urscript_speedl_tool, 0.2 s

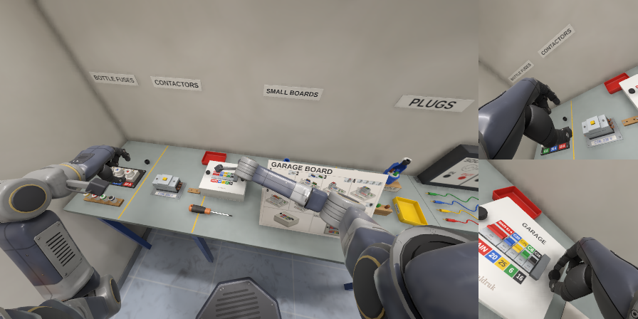R 15 626 461, 0 100 3, 3 -3 100, 7, tips 13 30 124, 16 61 125, 6 44 71, -10 40 62, -21 39 56. L -345 378 307, 0 92 39, 0 39 -92, 32, tips 15 -15 125, 15 -78 126, 7 -44 74, -10 -40 66, -22 -39 59. Base. Camera 725, 0 74 67, 100 0 0

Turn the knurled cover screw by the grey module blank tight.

speedl(in_tool([0.005, -0.003, 0.001, 0.01, -0.06, 1.61]), a=5) # right
rq_move(255) # right
set_thumb([0.006, 0.003, -0.003]) # right
set_index([0.002, -0.005, -0.002]) # right
set_middle([0.000, 0.000, -0.005]) # right
set_ring([0.000, 0.000, -0.007]) # right
set_little([0.002, 0.003, -0.005]) # right
speedl(in_tool([0.000, 0.000, 0.000, 0.00, 0.00, 0.00]), a=5) # left
rq_move(172) # left
set_thumb([0.000, 0.000, 0.000]) # left
set_index([0.000, 0.000, 0.000]) # left
set_middle([0.000, 0.000, 0.000]) # left
set_ring([0.000, 0.000, 0.000]) # left
set_little([0.000, 0.000, 0.000]) # left
set_base([0.000, 0.000, 0.00])
